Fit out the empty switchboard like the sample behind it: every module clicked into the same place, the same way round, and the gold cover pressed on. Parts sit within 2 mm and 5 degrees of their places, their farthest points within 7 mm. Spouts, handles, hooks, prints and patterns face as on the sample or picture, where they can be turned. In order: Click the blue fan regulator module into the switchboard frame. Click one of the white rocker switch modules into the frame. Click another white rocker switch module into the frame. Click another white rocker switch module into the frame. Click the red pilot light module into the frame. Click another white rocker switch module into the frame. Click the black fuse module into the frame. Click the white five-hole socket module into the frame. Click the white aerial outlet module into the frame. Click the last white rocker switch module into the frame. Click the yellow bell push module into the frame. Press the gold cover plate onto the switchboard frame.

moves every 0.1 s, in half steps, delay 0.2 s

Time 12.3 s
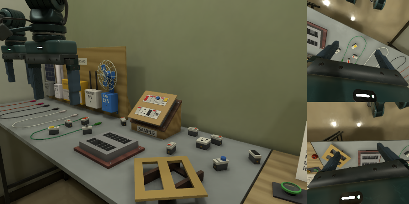C513 R446525361500600500411500546110e431462288 L381524432500600500411500547110e308480449

hold
B500499501
B500496505
B500491509
B500486514
B500482518
B501479522
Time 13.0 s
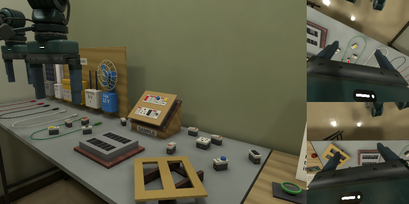C513 R447525361500600500411500546110e433462288 L381524432500600500411500546110e308480447

B501475526
B501472529
B501469532
B501467535
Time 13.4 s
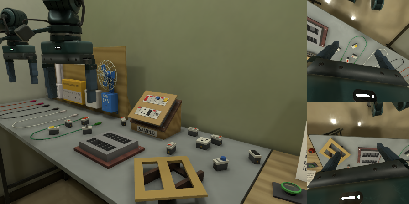C513 R455525366500600500408500539110e445462291 L384524431500600500408500539110e310480442

B501465537
B502464537
B502463538
B502463538
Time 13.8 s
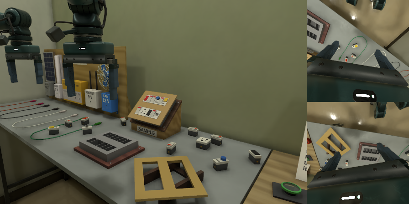C513 R465525373500600500404500529110e463462298 L388524431500600500404500529110e312480434

B501464538
B501465537
B502466536
B502467534
